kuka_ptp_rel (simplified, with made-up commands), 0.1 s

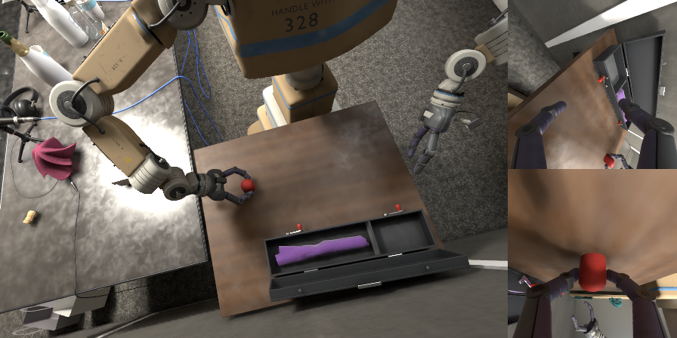R joints 37 76 -73 100 -35 23 -62, 292 -315 27, 12 70 -71, -99 17 0, 33, tips 0 -25 146, 0 25 146. L joints 84 43 -115 121 -19 -37 -78, 423 122 107, 52 -46 -72, 56 -46 69, 80, tips 0 48 146, 0 -48 146. Torso joints 516. Base. Camera 526 -271 797, -34 -1 -94, 35 93 -14

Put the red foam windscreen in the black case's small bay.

R: GRIP(17.5)
R: SET_index({index_x 0.0, index_y 1.2, index_z 0.5})
L: GRIP(79.9)
